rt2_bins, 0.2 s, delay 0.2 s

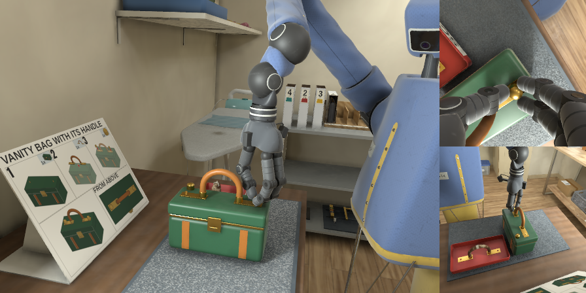R 490 254 163, 0 1 -100, -69 72 1, 9, tips 0 -16 176, 15 15 177, -15 17 177. Camera 497 1051 496, 10 -96 -27, -99 -12 5

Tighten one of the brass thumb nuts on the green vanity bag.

0 127 128 128 128 128 64 255 128 130 128 128 127 128 128 127 128
